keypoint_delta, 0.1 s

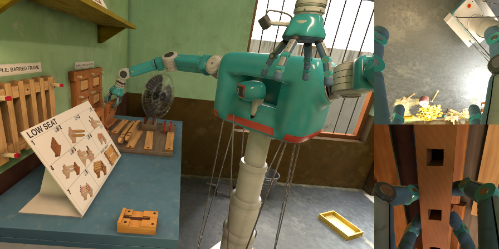R -444 341 1321, -40 92 -1, 66 28 -70, 39, tips 0 -25 121, 28 0 122, 0 27 122, -25 0 121. L 248 21 507, 0 100 0, -65 0 76, 126, tips 0 73 123, 73 0 123, 0 -73 123, -73 0 123. Base. Camera 505, 3 31 95, 99 -10 0

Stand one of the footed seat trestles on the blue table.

R527467499506502491486495512t500519490i469502482m501468481r530502483 L501500499499501500499501500 B500500500
